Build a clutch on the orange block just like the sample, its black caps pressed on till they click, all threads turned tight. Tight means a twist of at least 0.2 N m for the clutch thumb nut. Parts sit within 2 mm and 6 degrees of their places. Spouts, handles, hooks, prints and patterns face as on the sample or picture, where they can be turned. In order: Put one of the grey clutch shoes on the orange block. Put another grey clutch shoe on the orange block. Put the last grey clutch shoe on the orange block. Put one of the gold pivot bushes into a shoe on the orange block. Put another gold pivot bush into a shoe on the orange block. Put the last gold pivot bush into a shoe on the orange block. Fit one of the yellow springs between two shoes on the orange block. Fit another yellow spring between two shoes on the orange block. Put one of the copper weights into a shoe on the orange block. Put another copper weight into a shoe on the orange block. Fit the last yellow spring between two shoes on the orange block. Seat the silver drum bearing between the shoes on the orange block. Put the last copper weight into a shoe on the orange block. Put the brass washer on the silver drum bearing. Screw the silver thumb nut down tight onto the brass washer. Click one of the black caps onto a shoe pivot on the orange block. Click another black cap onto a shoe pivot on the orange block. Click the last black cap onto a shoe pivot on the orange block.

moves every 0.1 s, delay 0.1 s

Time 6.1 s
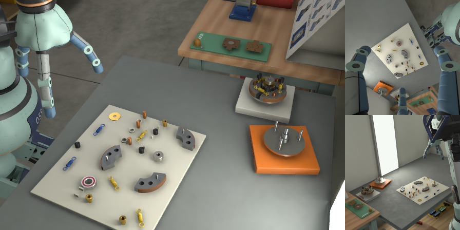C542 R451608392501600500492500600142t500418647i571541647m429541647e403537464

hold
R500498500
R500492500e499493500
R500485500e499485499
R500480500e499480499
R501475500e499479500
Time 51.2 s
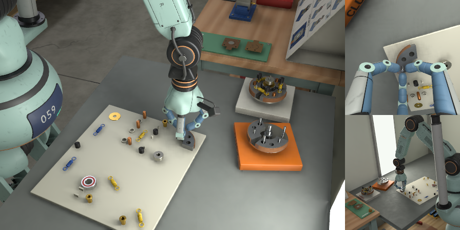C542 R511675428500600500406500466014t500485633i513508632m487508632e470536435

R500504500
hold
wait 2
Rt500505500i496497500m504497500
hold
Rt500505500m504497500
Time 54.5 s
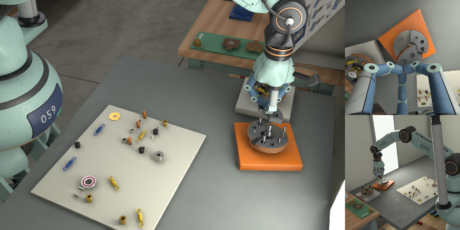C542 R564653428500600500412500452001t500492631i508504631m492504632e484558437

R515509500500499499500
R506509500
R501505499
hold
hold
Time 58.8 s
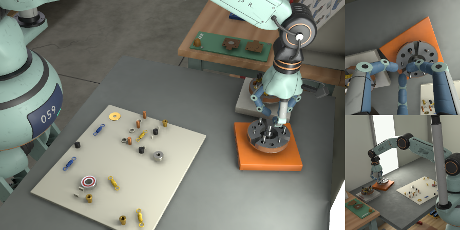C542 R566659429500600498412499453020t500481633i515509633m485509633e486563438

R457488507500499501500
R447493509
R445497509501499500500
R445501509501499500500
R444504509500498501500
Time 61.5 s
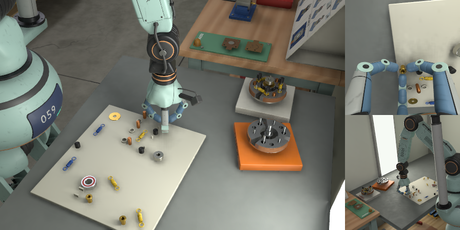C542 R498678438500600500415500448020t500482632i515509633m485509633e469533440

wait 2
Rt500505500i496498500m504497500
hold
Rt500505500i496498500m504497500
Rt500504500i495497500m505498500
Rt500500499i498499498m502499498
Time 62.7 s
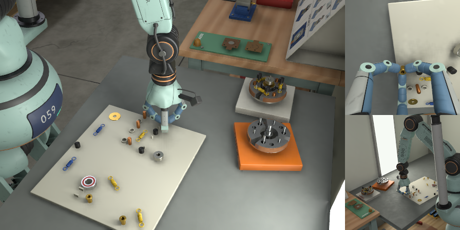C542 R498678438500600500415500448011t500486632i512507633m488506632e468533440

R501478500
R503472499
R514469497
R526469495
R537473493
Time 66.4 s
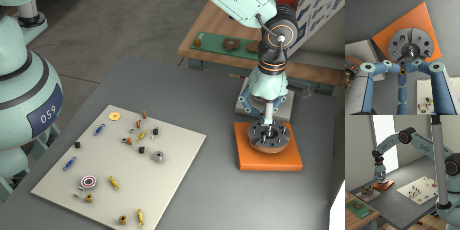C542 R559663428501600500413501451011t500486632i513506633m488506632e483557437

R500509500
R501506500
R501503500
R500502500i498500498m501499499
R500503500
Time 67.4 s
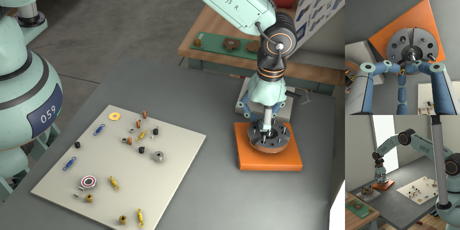C542 R559666428501600500413501451012t500486632i512507632m488506632e484559437

R500503500
R500504500
hold
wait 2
Ri499499500
Rt500501500i499500500m501500500
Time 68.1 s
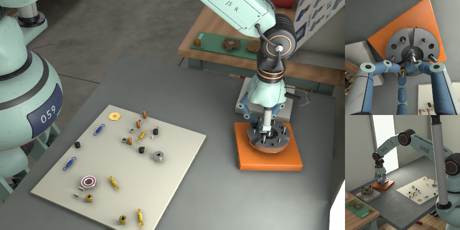C542 R559667428501600500413501451012t500486632i512507632m488506632e484560437

Rt500498500i502501500m498501500
Rt500497500
hold
Rm499501500
Rm499501500
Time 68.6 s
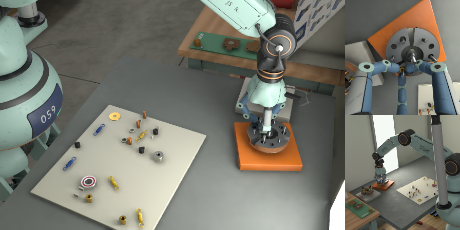C542 R559667428501600500413501451016t500483632i514508632m486507632e484560437

hold
Ri501501500
Rm500501500
hold
R500497500t500499500i501501500m499501500
R500491500
R498483499
R495477498
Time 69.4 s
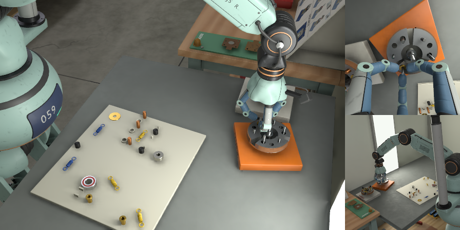C542 R559663428501600500413501451019t500483632i515509632m485509632e483557437

R485477493500499500500
R470484485500498500500
R458491479500497500500
R453495477500496501500
R452497477500494501500
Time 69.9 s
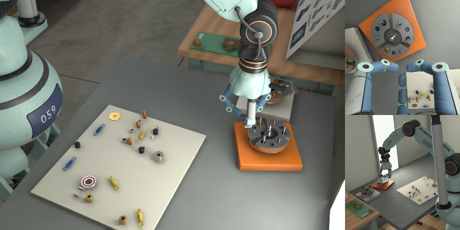C542 R542656419501600500415501447020t500482632i515509632m484509632e473541433

R453498478500493501500
R452499477500493501500
R452500477500493501500
R452501477500493501500
R452502477500493501500
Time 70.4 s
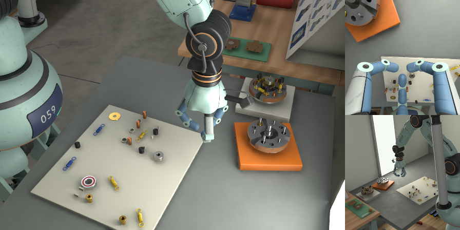C542 R516656406501600500423501437020t500482632i515509632m484509632e461529426

R453503477500493500500
R452503477500492500500
R453504477500492501500
R452505477499493501500
R453507478499493501500
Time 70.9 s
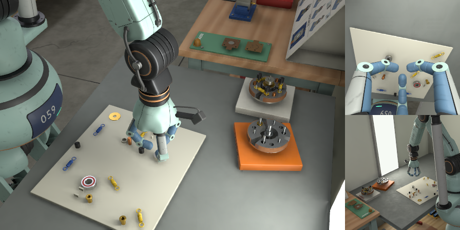C542 R491658393501600500432501426020t500482632i515509632m484509632e450522419

R453508478500493501500
R454510478500493501500
R456512479500493501500
R461514481500493501500
R467515484499493501500
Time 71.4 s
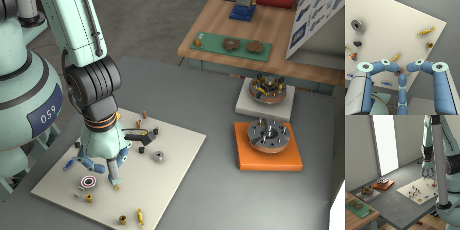C542 R467664381501600501443501418020t500482632i515509632m484509632e443522409

R474517487499495500500
R482518492500496500500
R489516495
R496513498
R499508499
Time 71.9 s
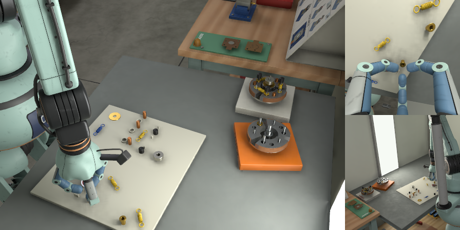C542 R458672377500600500448500415020t500482632i515509632m484509632e443527401

R500504500
hold
hold
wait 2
R500503500
R500507500
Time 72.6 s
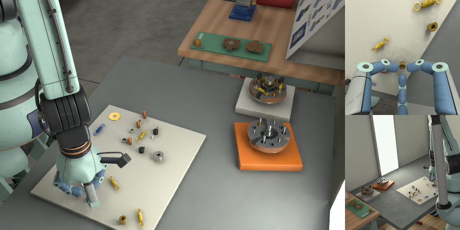C542 R458674377500600500448500415020t500482632i515509632m484509632e444529400

R500509500
R500509500
R500507500
R500505500
hold
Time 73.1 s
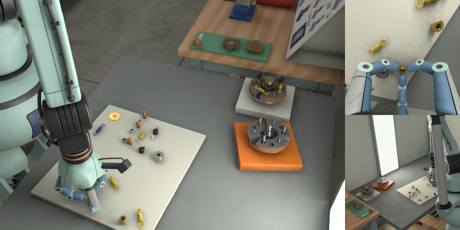C542 R458678376500600500448500415020t500482632i515509632m484509632e446532398

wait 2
Rt500505500i496497500m504498500
hold
Rm504498500
Rt500504501i496498500m504497500
Rt500499500i499499499m501499499
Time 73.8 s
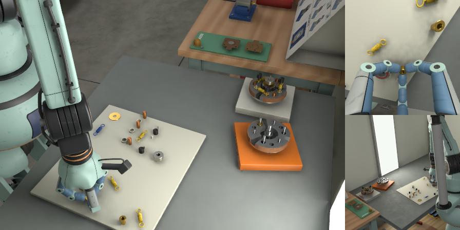C542 R458678376500600500448500415012t500487632i513507633m488507633e446532398

Rt500500499i498499498m502499498
hold
hold
hold
R500493500
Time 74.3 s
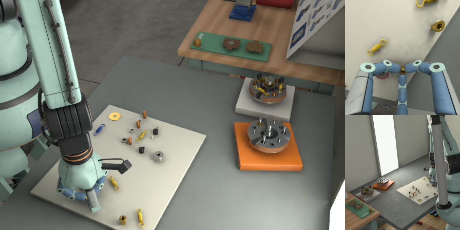C542 R458678376500600500448500415012t500486632i512507632m488507632e446532398

R500485500
R502477501500499500500
R507471502500498500500
R521469507500495500500
R535473512500490500500
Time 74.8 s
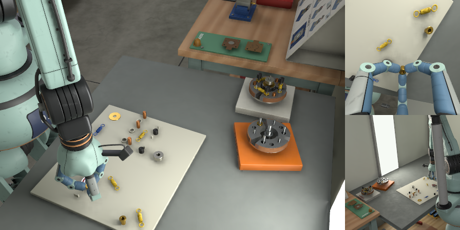C542 R462665378501600500451500413012t500486632i512507632m488507632e442523406

R545478515500484501500
R550483516500480501500
R550488516500478500500
R551491516501476499500
R551493517501475499500
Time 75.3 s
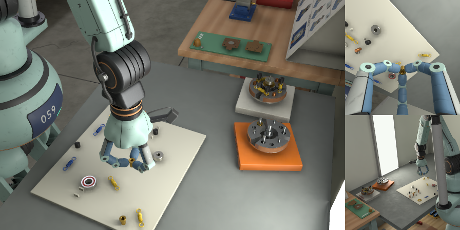C542 R488656387500600500486499401012t500486632i512507632m488507632e449522417

R552494517501475500500
R552495517500475500500m501499500
R552497517500475499500
R552498517501475499500
R552498517501476499500
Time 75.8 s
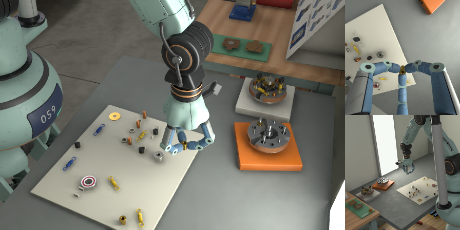C542 R516654397499600500533500406012t500486632i512507632m488507633e461530422

R552499517500476499500t500502499i499499500
R552500517500475499500
R551502517500475500500
R549503516500476500500
R543504514501478499500
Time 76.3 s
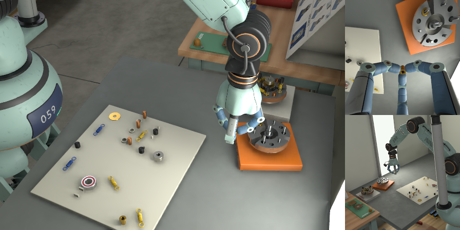C542 R543654407499600500572501430012t500487632i513507633m488507633e474544427

R538504512501480499500
R531506510500486499500
R524508508500491499500
R513509504500496499500
R504509501
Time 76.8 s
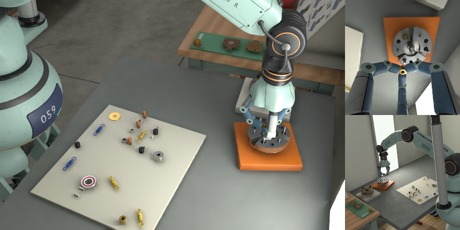C542 R558658412500600500586501449012t500487632i513507633m488507633e482557429

R500506500
R500502500
hold
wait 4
R501501500499500499500t500501499i498498498
R501502500499500497500
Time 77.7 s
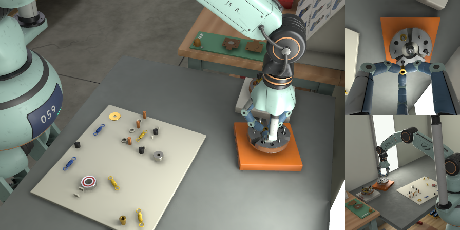C542 R558659412500600500586500449012t500487632i513507633m488507633e482558429

R500502500
R500502499
R500504499
R500504500
hold
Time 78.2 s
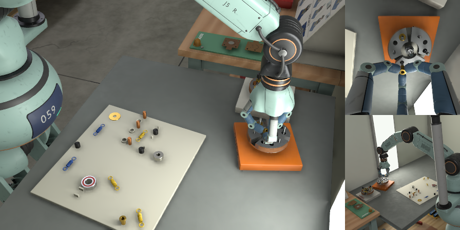C542 R559661412503600499586497449011t500487632i512506632m488507633e482558429

hold
hold
R500504500
R500508500m502500499
R500509500
R500508499
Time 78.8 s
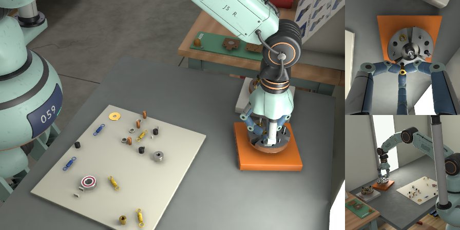C542 R558663412503600499586497449011t500487632i512506632m488507633e483559429

R500506499
R500504500
R500503500
hold
R500501500
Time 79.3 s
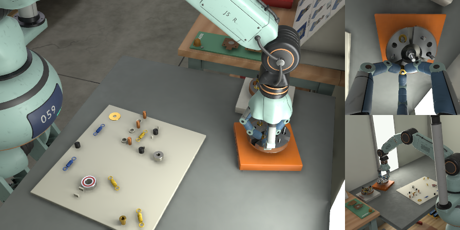C542 R558666412503600499586497449011t500487632i513506632m488507632e483560429

Rt500501500i498500500m501499499
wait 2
R500501500
R500502500
R500503500
R500504500
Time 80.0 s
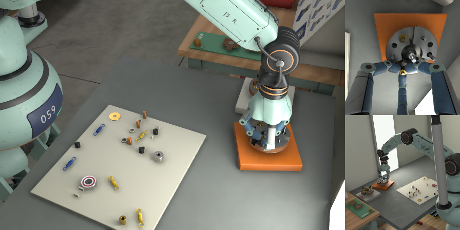C542 R558666412503600499586497449011t500487632i512507633m488507632e483561429

R500503500
Ri498499498m502499499
Rt500501500
Ri498499499
hold
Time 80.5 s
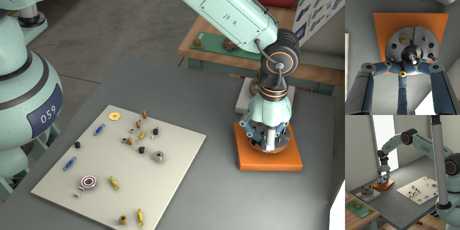C542 R558667412503600499586497449008t500488632i511506632m490506631e483561429

Rt500499500i499500500m499500500
Rt500497500i502501500m497501500
Rt500496500i504502500m496502501
hold
Rt500498501i503502501
hold
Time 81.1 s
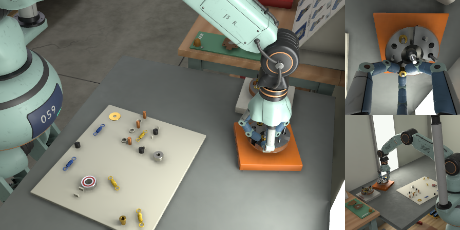C542 R558667412503600499586497449016t500484632i514508632m486508632e483561429

hold
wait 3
R500494500t500502499i498499499m502499499
R501487500t500504498i495497497m505498498
R501482500500499500500t500502499i498499499m501500499
R502481500500497500500t500503499i496498498m503498498
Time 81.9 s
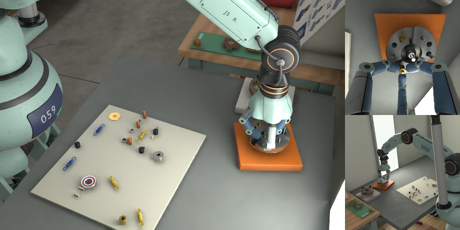C542 R559663412503600499586497449012t500486632i512507631m488507631e482559429

R506486500500491500500t500499501i501501501m498501501
R510494500499483501500
R511499500499475501500i502501502m498501502
R510500500500470501500
R509500500500469501500
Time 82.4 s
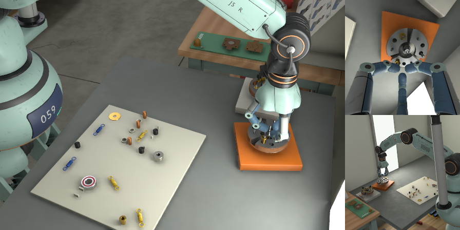C542 R563659412502600499597498477014t500485632i513508632m487507632e484562429

R508500500500469501500
R507501500500468501500
R507502499500468500500
R505502499500470500500
R504501500500472501500
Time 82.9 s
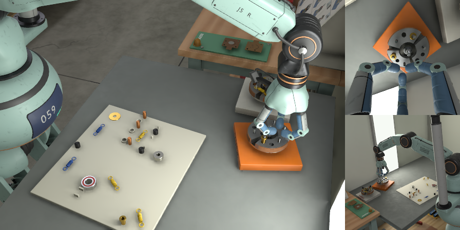C542 R567659412501600500594499535014t500485632i513508633m487507633e486568429

R503502500500481501500
R503503500500491500500
R501503500500496500500
hold
hold
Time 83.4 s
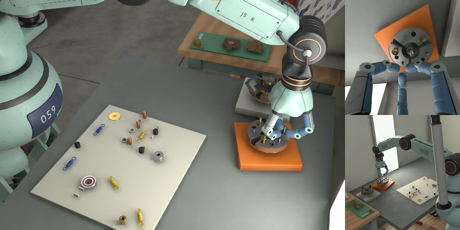C542 R568660412500600500582500557014t500485632i513508633m487507633e487572429

hold
hold
R500506500
R499512501
R500514501
R500511500
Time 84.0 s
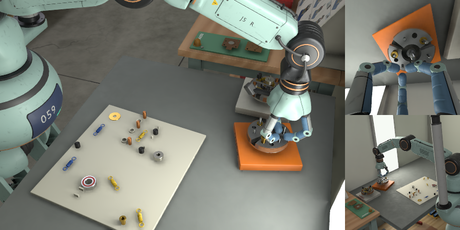C542 R568664412500600500582500557014t500485632i513508633m487507633e487573429

R500509500
R500506500
hold
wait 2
Rt500505500i496497500m504498500
hold
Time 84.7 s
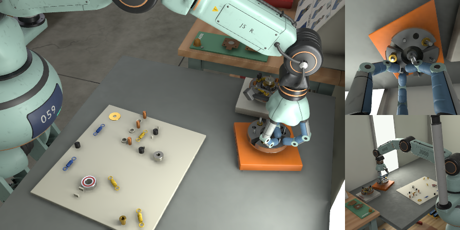C542 R568667412500600500582500557014t500485632i513508633m487507633e488575429

Rt500505500i495497500m504498500
Rt500505500i495497500m505497500
Rt500505500i495497500
Rt500500499i499499499m501499499
Rt500503497i494497495m505497495
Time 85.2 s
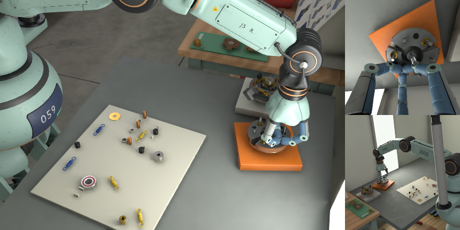C542 R568667412500600500582500557002t500491634i508504634m491505634e488575429

R500501500t500507494i490494491m510494491
Rt500509493i488493489m512493489
Rm512493490
Rm511494491
Ri489494491
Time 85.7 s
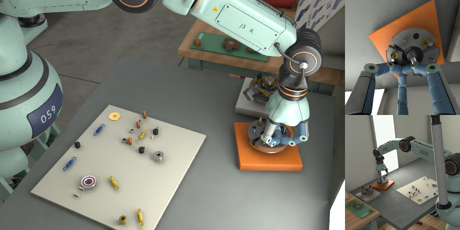C542 R568667412500600500582500557001t500492632i507504632m492504632e488575429

hold
hold
R500498500
R500497500500501500500
R500498499500502500500
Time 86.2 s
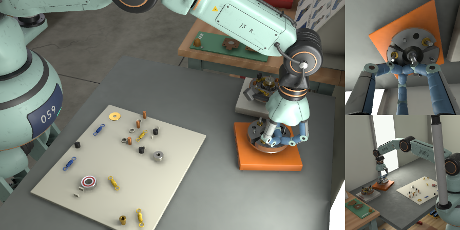C542 R568666412500600500582500557001t500492632i507504632m492505632e487575429

R501500499500503500500
R501500499500503500500
R500500500
R500501500
R500502500
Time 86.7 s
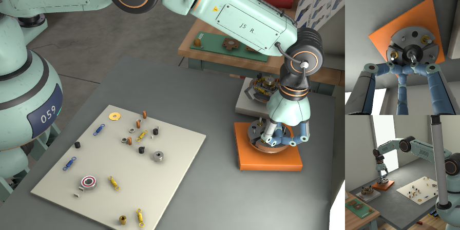C542 R568666412500600500584500554001t500492632i507504632m492505632e488575429

hold
hold
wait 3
R500499500
R500498500500499500500
R499498501500497500500
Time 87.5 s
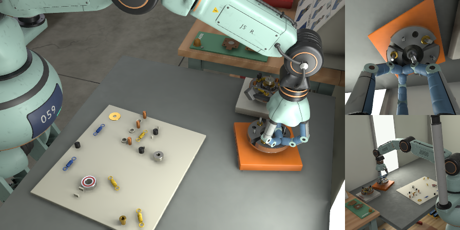C542 R568667412500600500584500554001t500492632i507504632m492505632e488575429

R499499501500495500500
R499500501500496500500
R500501500
R500501500
hold
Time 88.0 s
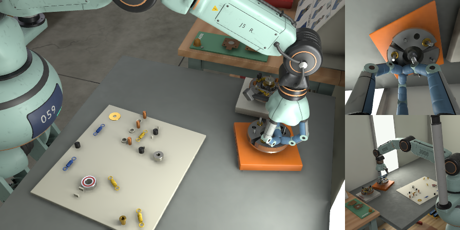C542 R568667412500600500581500558001t500492632i507504632m492504632e488575429

hold
hold
hold
hold
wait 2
R501500499
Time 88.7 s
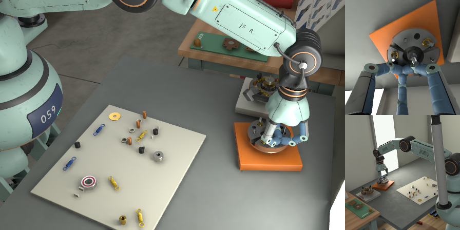C542 R568667412500600500581500558001t500492632i507504632m492504632e487575429

hold
hold
Ri490493491
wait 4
R499499500
R499498500
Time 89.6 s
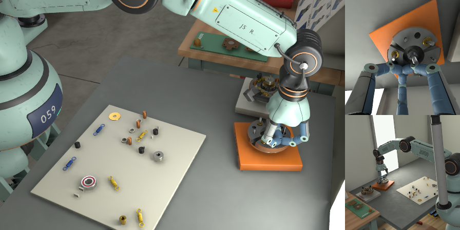C542 R568667412500600500581500558001t500492632i507504632m492504632e488575429

R500498500500497500500
R500499501500494500500
R499501501
hold
R500501500
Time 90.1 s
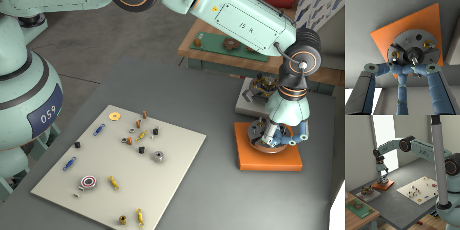C542 R567667412500600500578500563001t500492632i507504632m492504632e487575429

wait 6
Rt500504497i495496496m506497496
Rt500501500i499500500m501500500
Rt500498500i502501500m498501500
Rt500496500i504502500m496502500
Rt500496499
hold
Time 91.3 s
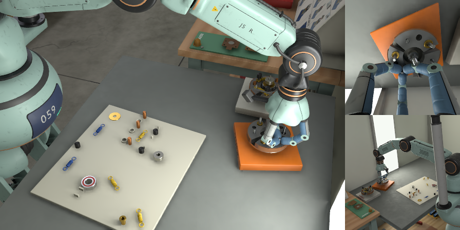C542 R568667412500600500578500563008t500488632i510505632m489506632e487575429

Rt500498500i502502500
Ri502501500
Rt500499501
Rt500499501
hold
Rm500501500
hold
R500496500t500496500i503502500m497502500
R500490500
R498483499
